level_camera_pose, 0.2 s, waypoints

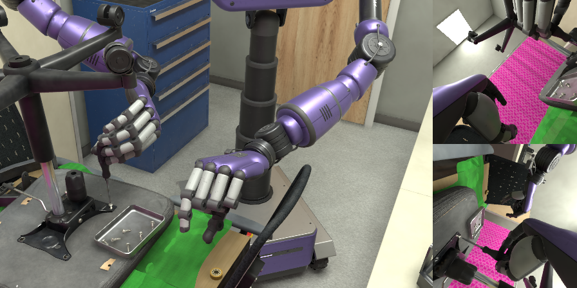R -279 682 1078, -63 26 -74, 75 -5 -66, 26, tips 27 56 218, 37 107 219, 7 108 219, -21 102 213, -48 106 191. L -24 759 866, -33 66 -68, 53 72 44, 45, tips 27 -33 218, 27 -132 220, 11 -76 130, -17 -70 116, -37 -68 104. Camera 1605, 1 52 86, 100 -2 0
R430671519437526426575495434026t500500500i500500500m500500500r500500500l500500500 L494690467467566432553572544045t500500500i500500500m500500500r500500500l500500500

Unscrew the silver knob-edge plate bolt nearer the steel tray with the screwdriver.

R431670519427525436565494424011t502528491i499482494m501492497l499500500 L494690467468566432553572545045r500499500l500499499
